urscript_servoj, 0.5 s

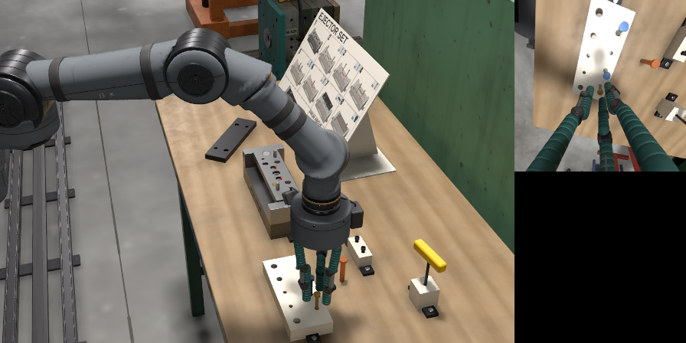R joints 19 0 74 64 -13 50 -2, 653 -199 71, 0 1 -100, 50 87 0, 26. Torso joints 940. Base. Camera 336 -1077 966, 19 80 -56, 97 -25 -2
servoj([0.3296, -0.0036, 1.2853, 1.1152, -0.2189, 0.8656, -0.0406])
rq_move(203)
set_torso([0.940])
set_base([0.000, 0.000, 0.0000])

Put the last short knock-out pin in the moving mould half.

servoj([0.3297, -0.0035, 1.2840, 1.1170, -0.2179, 0.8634, -0.0402])
rq_move(237)
